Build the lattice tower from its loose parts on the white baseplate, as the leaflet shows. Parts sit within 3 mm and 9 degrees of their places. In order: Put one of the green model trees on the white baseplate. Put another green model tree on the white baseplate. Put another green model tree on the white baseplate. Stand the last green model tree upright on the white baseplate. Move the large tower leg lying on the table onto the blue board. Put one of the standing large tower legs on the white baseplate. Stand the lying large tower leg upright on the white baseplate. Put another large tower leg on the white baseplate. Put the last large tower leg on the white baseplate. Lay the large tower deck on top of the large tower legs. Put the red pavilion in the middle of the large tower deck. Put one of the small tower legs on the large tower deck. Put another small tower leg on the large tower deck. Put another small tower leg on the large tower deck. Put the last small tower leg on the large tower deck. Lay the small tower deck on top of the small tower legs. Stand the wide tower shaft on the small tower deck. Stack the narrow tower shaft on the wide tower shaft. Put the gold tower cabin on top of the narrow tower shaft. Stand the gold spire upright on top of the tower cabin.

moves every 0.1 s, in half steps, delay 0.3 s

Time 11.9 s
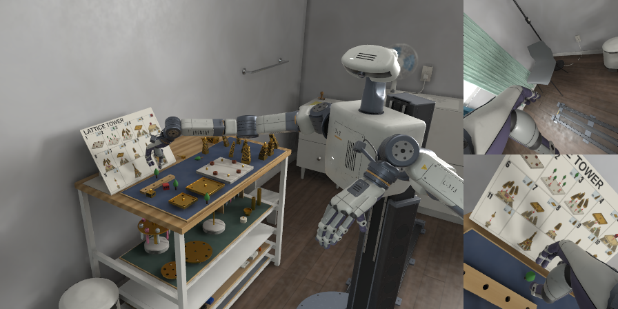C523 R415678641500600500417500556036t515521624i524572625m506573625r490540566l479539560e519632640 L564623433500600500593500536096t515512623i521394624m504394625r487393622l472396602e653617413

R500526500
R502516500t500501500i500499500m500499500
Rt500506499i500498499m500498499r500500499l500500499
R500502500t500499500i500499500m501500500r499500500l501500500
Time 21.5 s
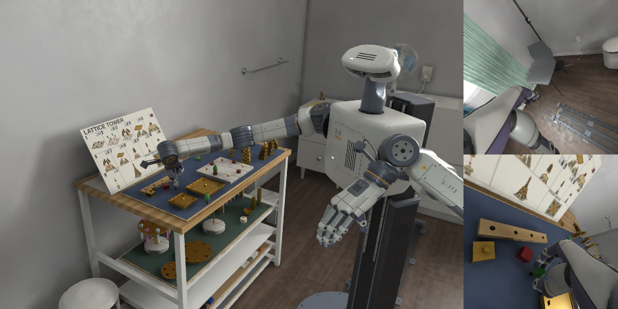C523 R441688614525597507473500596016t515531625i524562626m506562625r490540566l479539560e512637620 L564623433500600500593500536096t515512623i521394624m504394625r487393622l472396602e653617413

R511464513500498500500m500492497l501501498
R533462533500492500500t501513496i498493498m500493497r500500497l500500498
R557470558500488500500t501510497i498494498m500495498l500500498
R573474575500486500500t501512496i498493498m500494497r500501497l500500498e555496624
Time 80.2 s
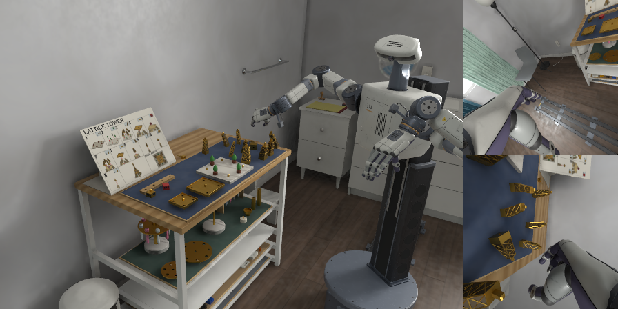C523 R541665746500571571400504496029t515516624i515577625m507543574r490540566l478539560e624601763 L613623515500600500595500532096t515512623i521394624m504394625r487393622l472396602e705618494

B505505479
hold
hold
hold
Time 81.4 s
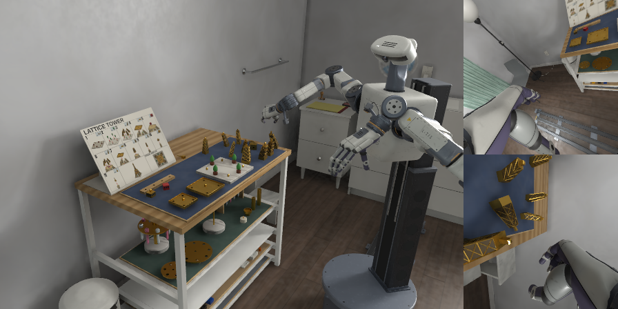C523 R555665759510571570401504511029t515516624i515577625m507543574r490540566l478539560e641601764 L593623519500600500598500519096t515512623i521394624m504394625r487393622l472396602e677618484

R502494476481468492500t501511499i501489499m500500498r500500498l500500498
R502494474479466492500t500504500i500496500m499500500r500500499l501500500
R502496474479466490500t500499500i500502500m500500501r500500501
R502496476479468490500r500500501l500500501
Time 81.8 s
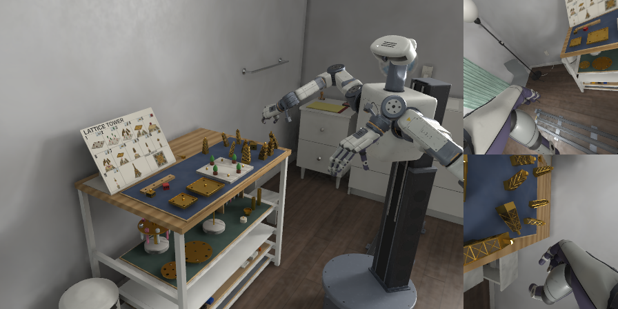C523 R555665757505575566400507501024t515519624i515574625m507543574r490540566l478539560e644599764 L593623519500600500598500519096t515512623i521394624m504394625r487393622l472396602e677618484

R500496476481468488500
R500494476483468488500
R500494476483468486500
R500496476483468484500
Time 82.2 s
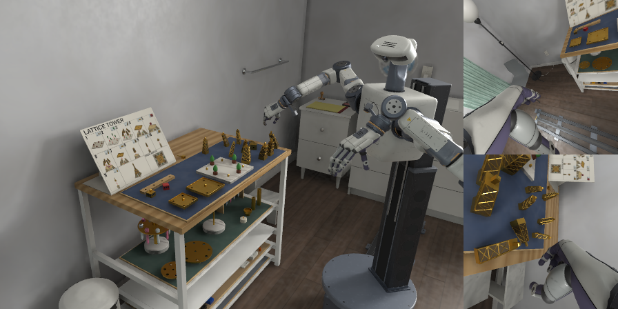C523 R555664751497583556403512477023t515521624i516573625m506543574r490540566l479539560e651595763 L593623519500600500598500519096t515512623i521394624m504394625r487393622l472396602e677618484

R498496476483468484500
R498496474485466485500
R498498474486468483500
R498498474486468481500
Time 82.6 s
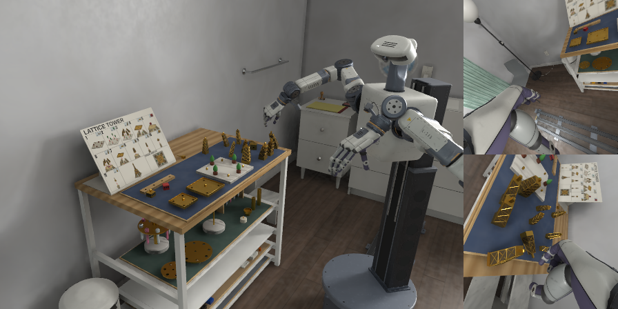C523 R555663746494589545412517455023t515520624i516574625m507543574r490540566l478539560e652592763 L593623519500600500598500519096t515512623i521394624m504394625r487393622l472396602e677618484

R498498474488468481500
R498496474490466481500
R498496474490466481500
R498498474492466479500
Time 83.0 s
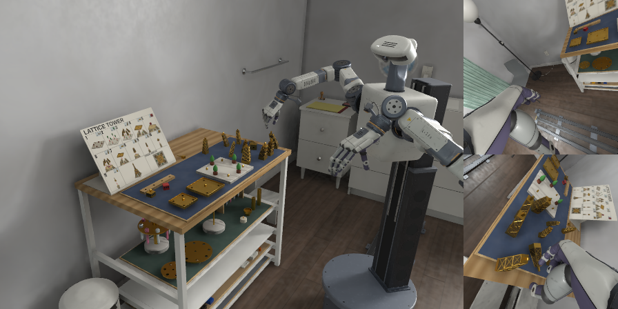C523 R555663741496593536426521436023t515520624i516574625m507543574r490540566l478539560e650594763 L593623519500600500598500519096t515512623i521394624m504394625r487393622l472396602e677618484

R498500474492468479500
R498504474494468477500
R498512482496468478500
R499518488496470480500
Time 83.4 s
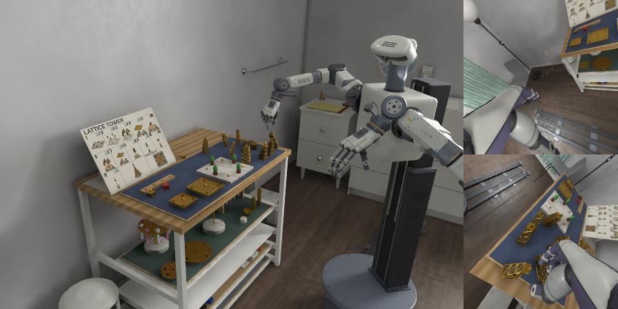C523 R555663735501596530446526420023t515520624i516574625m507543574r490540566l478539560e643598764 L593623519500600500598500519096t515512623i521394624m504394625r487393622l472396602e677618484

R501516494497480486500
hold
hold
hold
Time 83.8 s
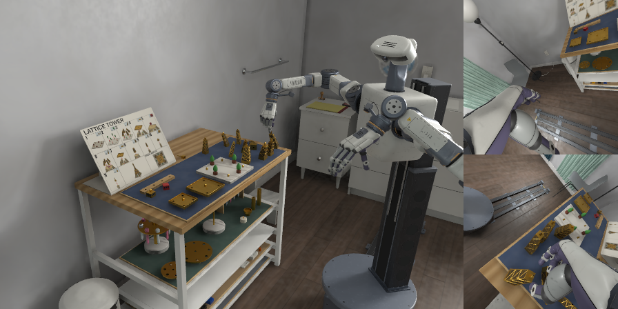C523 R555665732508596527467529410023t515520624i516574625m507543574r490540566l478539560e634605763 L593623519500600500598500519096t515512623i521394624m504394625r487393622l472396602e677618484

R501522506
R503542512
R504550516
R505540513t500505500i500496500
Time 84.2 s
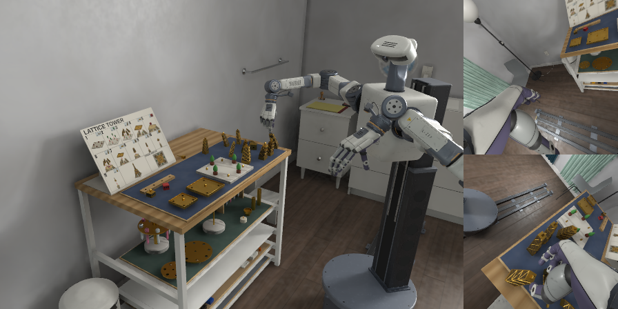C523 R555665732509596527470529409023t515520624i516574625m507543574r490540566l478539560e632606763 L593623519500600500598500519096t515512623i521394624m504394625r487393622l472396602e677618484

R503530508
R501520506i500496500
R502512504t500503499i500496499l500500499
Rt500499500i499500500l501500500
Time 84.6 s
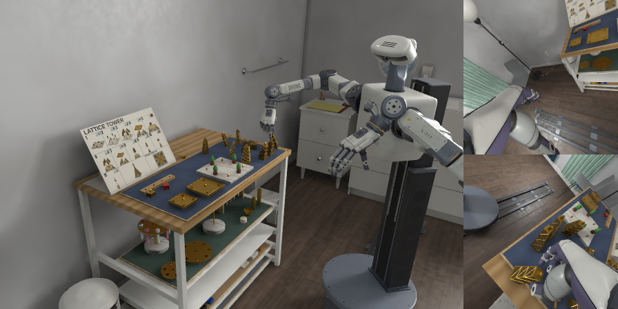C523 R556674734510596527469529409020t515522624i516572625m507543574r490540566l478539560e633606763 L593623519500600500598500519096t515512623i521394624m504394625r487393622l472396602e677618484

Rt500504499i500495499m500500499r500500499l501500499
Rt500502501i500498501m499500500r500500501l501500500
Ri500497501r500500501
Rt500502501i500497501m500500501
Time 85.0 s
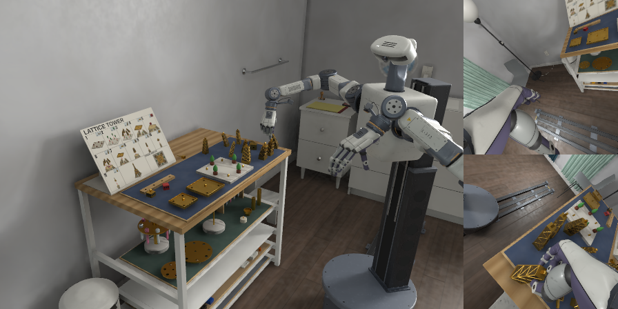C523 R556676735510596527469529409016t515525624i515569625m507543574r490540566l479539559e633606763 L593623519500600500598500519096t515512623i521394624m504394625r487393622l472396602e677618484

Rt499504500i500494500
Rt499505500i500493500
Rt500503499i500495498r500500499
Rt501509497i501490496m500500498r500500498l500500499
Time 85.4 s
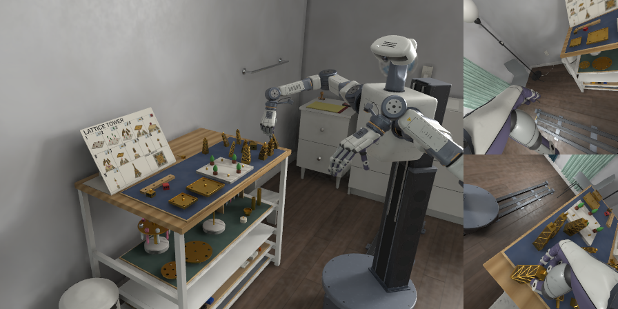C523 R556676735510596527469529409011t516528625i515565626m506543574r490540566l479539559e633606763 L593623519500600500598500519096t515512623i521394624m504394625r487393622l472396602e677618484

Rt502516495i503485494m500500497r500500497l500500497
R500496500t502518495i503485495m500500497r500500497
R500484498t502517495m500500497r500500497l501500497
R498466498i502485495m500500497r500500497
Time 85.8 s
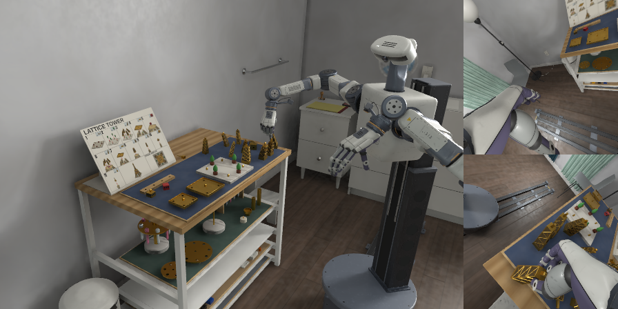C523 R556676735509596527469529409009t515529624i515562625m506543574r490540565l479539559e633606763 L593623519500600500598500519096t515512623i521394624m504394625r487393622l472396602e677618484

R496440496m500500497r500500497l500500498
R493420491500502500500m500500497r500500497l500500498
R486408481500510500500
R479410470500520500500m500500497r500501497l500501498
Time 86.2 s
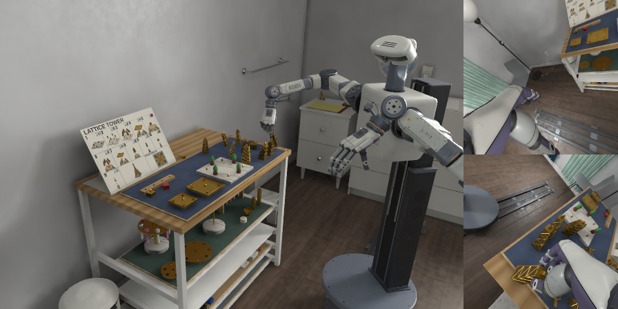C523 R556672735509596527469529409008t515530624i516562625m507543570r490540561l480539555e633605763 L593623519500600500598500519096t515512623i521394624m504394625r487393622l472396602e677618484

R468420457500530500500
R461434446500538500500m500500497l500501498
R454450435500542500500r499501499
R450464429500542500500
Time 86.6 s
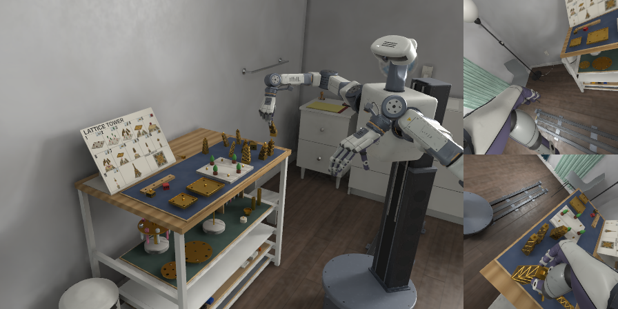C523 R554657731511596527464529411008t515530624i516562625m507544567r491540559l479540553e632606763 L593623519500600500598500519096t515512623i521394624m504394625r487393622l472396602e677618484

R447480423500540500500m500501499r499501499l500501499e424530473
R445490423500540500500e425524469
R445496421500542500500
R445498423500542500500m500501499r500502499
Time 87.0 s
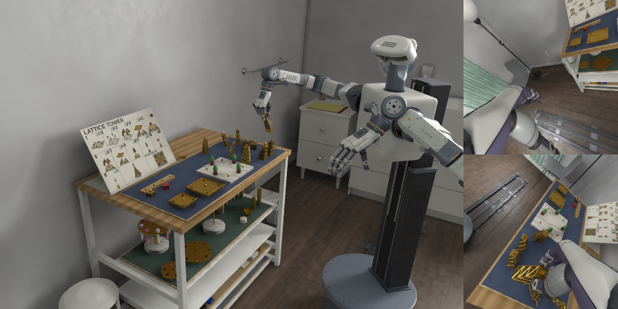C523 R544646718518596522439529426008t515530624i516562625m507544564r490541557l479541551e621612760 L593623519500600500598500519096t515512623i521394624m504394625r487393622l472396602e677618484

R447500423500542500500
R445500423500540500500
R447500423500540500500
R445500423500540500500
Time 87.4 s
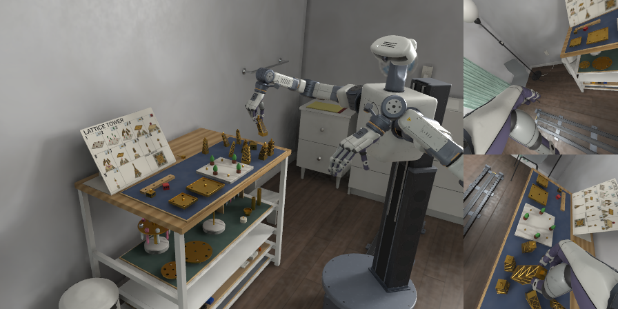C523 R534645702524596516421529445009t515530624i516562625m507545563r490543556l478542551e607616753 L593623519500600500598500519096t515512623i521394624m504394625r487393622l472396602e677618484

R447500425502542500500
R447500425502542500500
R447498423500542502500
R447498423500540502500
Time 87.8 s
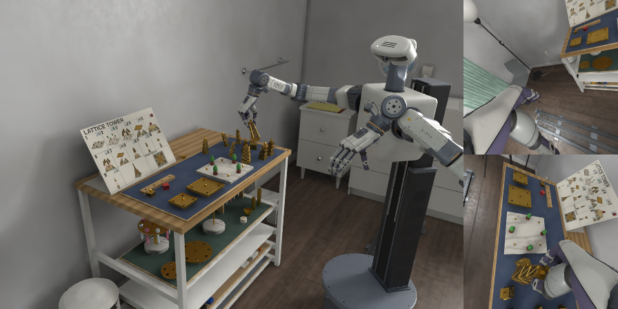C523 R525645689527596510411529466009t515530624i516562625m507545562r490543556l478542551e592620742 L593623519500600500598500519096t515512623i521394624m504394625r487393622l472396602e677618484

R447500423500540502500
R447502423500540500500
R447506423500540500500
R449514425502540500500
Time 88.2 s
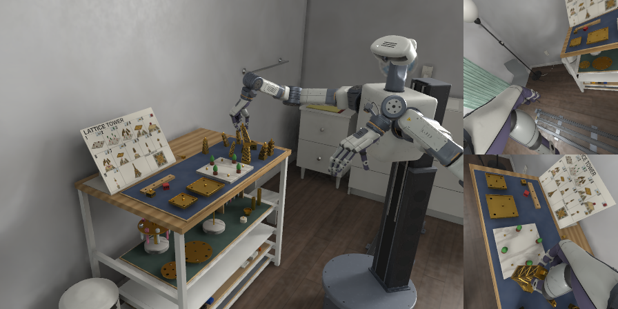C523 R513645672529596502404529495009t515530624i516562625m507545562r490543556l478542551e580620729 L593623519500600500598500519096t515512623i521394624m504394625r487393622l472396602e677618484

R452528429502542502500
R458546438500542502500t503516495
R466564453500540502500e484516438
R475578466500540500500e491524449
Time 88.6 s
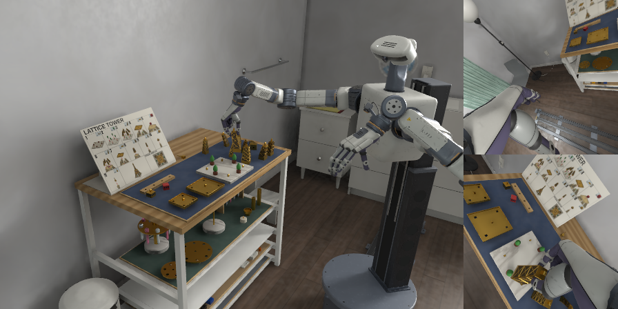C523 R503647657529596494407529521009t515530624i516562625m507545562r490543556l478542551e570619711 L593623519500600500598500519096t515512623i521394624m504394625r487393622l472396602e677618484

R486576481500534500500e497526468
R495562491500528502500
R498536498500516502500
hold
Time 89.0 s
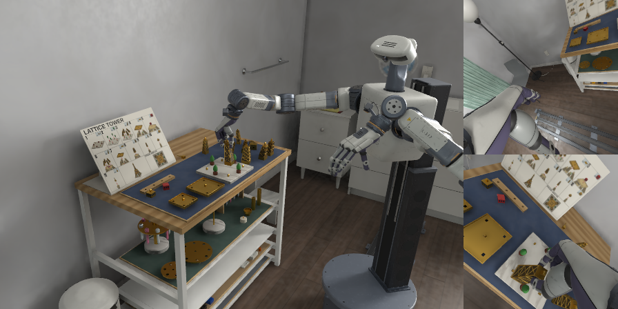C523 R497659647526596486416530546009t517530624i516562625m507545562r490543556l478542551e567622698 L593623519500600500598500519096t515512623i521394624m504394625r487393622l472396602e677618484

hold
hold
R502510502494502499500
R504520504490502499500
